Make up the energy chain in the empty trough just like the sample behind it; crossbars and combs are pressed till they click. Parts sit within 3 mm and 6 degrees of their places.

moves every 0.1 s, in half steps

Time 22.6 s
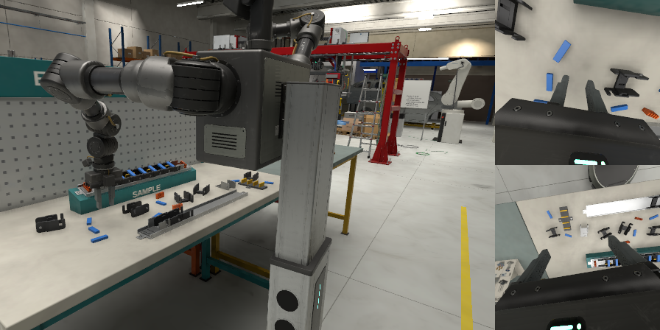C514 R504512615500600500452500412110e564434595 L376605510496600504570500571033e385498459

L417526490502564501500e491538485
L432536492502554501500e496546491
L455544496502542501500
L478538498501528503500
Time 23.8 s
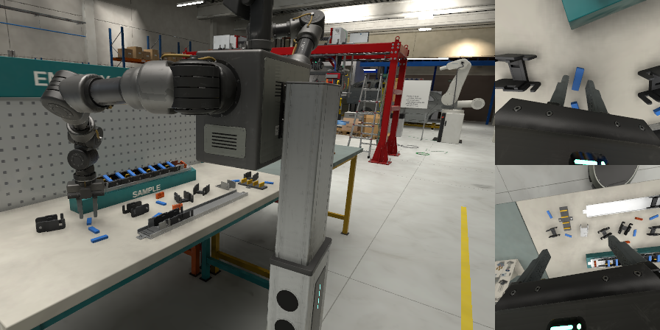C514 R504512615500600500452500412110e564434595 L364615509497600506591500541033e385508457

L501524498e503528499
L500522500e503530495
L500516500
L500510500
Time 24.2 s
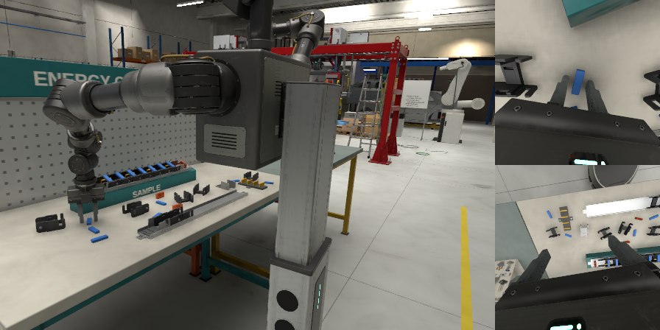C514 R504512615500600500452500412110e564434595 L364619509497600506591500541033e385513457

hold
hold
L500500500
L500500500500500500467
hold
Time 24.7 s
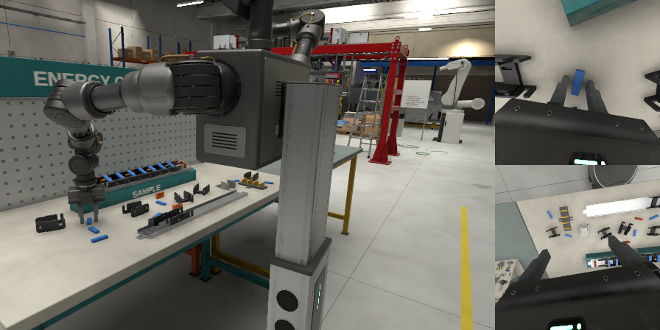C514 R504512615500600500452500412110e564434595 L364619509497600506591500541033e385514457

hold
hold
hold
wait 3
L500476500
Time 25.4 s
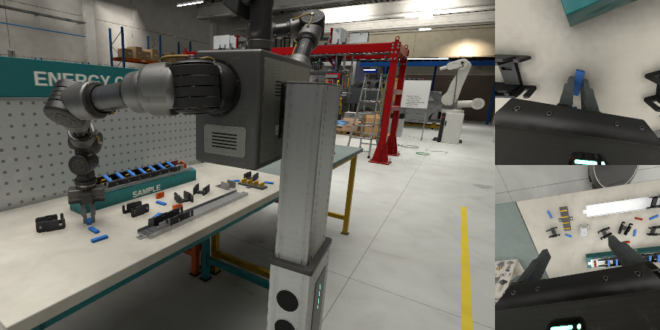C514 R504512615500600500452500412110e564434595 L364619509497600506591500541014e385514457

L504450500500498500500
L528426504500492500500
L561428505500486500500
L592446508500480500500
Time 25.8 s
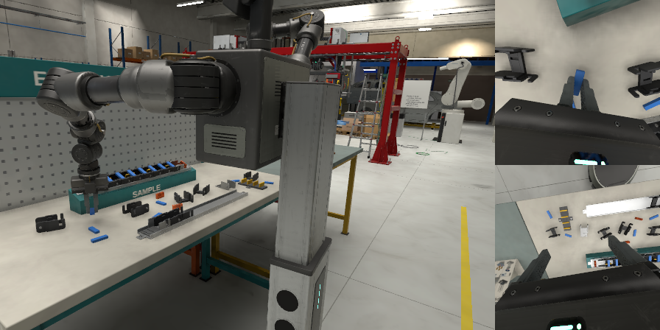C514 R504512615500600500452500412110e564434595 L367610509497600507590500544014e383506454

L614470510498478499500
L626490513499476497500
L626498513499474497500
L626502513500474500500e520512543
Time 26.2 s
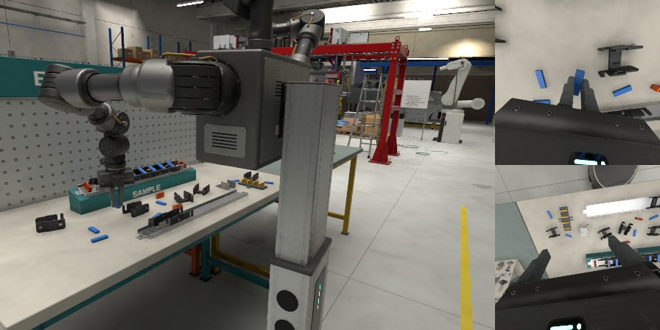C514 R504512615500600500452500412110e564434595 L388604512496600506583500556014e384505456

L626500513500474500500e527510555
L626500513500474500500
L625500512499474497500
L626502513499474497500
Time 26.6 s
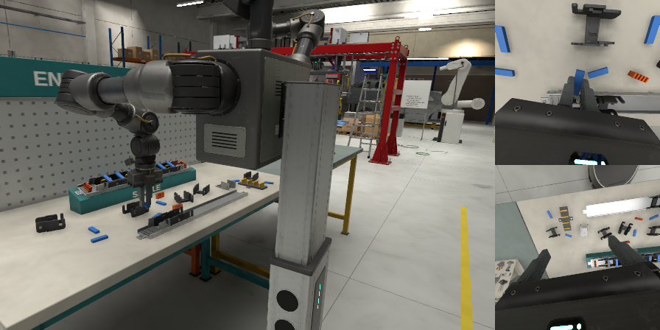C514 R504512615500600500452500412110e564434595 L415604515495600505570500571014e389507467

L622502513500476500500
L610506513500480500500e555502575
L593510509500484500500e557492571
L567516507498488499500e544500551
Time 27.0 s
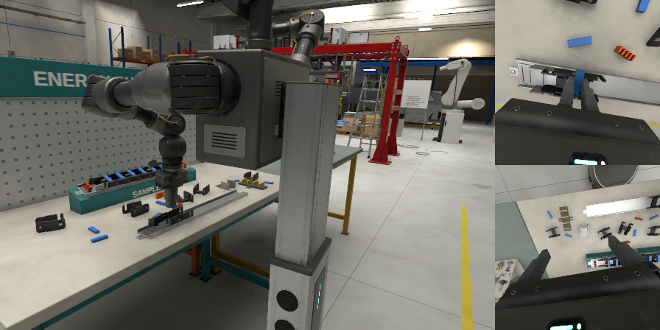C514 R504512615500600500452500412110e564434595 L436605518494600505559500580014e399509480

L543520503
L519516500500496500500
hold
L498502499
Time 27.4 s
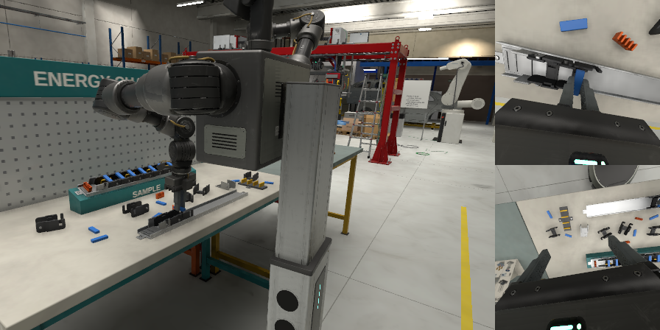C514 R504512615500600500452500412110e564434595 L442608518494600504556500583014e403511484

hold
hold
L500502500
L500504500500502500500
